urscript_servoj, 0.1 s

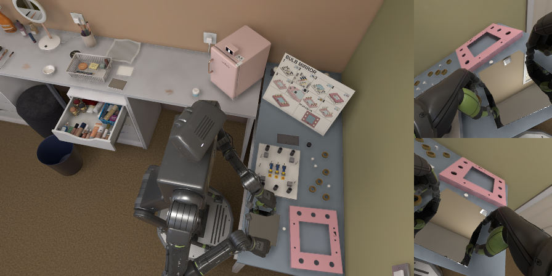R joints -6 37 -28 127 9 -68 51, 362 -175 27, 0 18 -98, 100 -6 -1, 34, tips 13 13 125, 14 81 126, 6 43 74, -10 40 66, -22 39 60. L joints 9 12 -50 114 -8 -78 53, 371 -16 24, 0 -18 -98, -100 6 -1, 34, tips 13 -13 124, 14 -81 125, 7 -44 74, -9 -40 66, -21 -39 60. Torso joints 443. Base. Camera 170 -456 1441, -9 48 -87, 98 19 0
servoj([-0.0978, 0.6483, -0.4830, 2.2089, 0.1600, -1.1955, 0.8906]) # right
rq_move(164) # right
set_thumb([0.013, 0.013, 0.125]) # right
set_index([0.014, 0.081, 0.126]) # right
set_middle([0.006, 0.043, 0.074]) # right
set_ring([-0.010, 0.040, 0.066]) # right
set_little([-0.022, 0.039, 0.060]) # right
servoj([0.1489, 0.2046, -0.8704, 1.9829, -0.1415, -1.3630, 0.9263]) # left
rq_move(164) # left
set_thumb([0.013, -0.013, 0.124]) # left
set_index([0.014, -0.081, 0.125]) # left
set_middle([0.007, -0.044, 0.074]) # left
set_ring([-0.009, -0.040, 0.066]) # left
set_little([-0.021, -0.039, 0.060]) # left
set_torso([0.443])
set_base([0.000, 0.000, 0.0000])

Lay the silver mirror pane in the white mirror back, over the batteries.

servoj([-0.0850, 0.6545, -0.4746, 2.2596, 0.1841, -1.2450, 0.8928]) # right
rq_move(166) # right
set_thumb([0.019, 0.013, 0.125]) # right
set_index([0.017, 0.080, 0.126]) # right
set_middle([0.007, 0.043, 0.075]) # right
set_ring([-0.010, 0.040, 0.067]) # right
servoj([0.1578, 0.1929, -0.8707, 2.0329, -0.1342, -1.4187, 0.9134]) # left
rq_move(162) # left
set_thumb([0.018, -0.013, 0.125]) # left
set_index([0.016, -0.081, 0.125]) # left
set_middle([0.006, -0.044, 0.074]) # left
set_ring([-0.010, -0.041, 0.066]) # left
set_little([-0.021, -0.039, 0.059]) # left
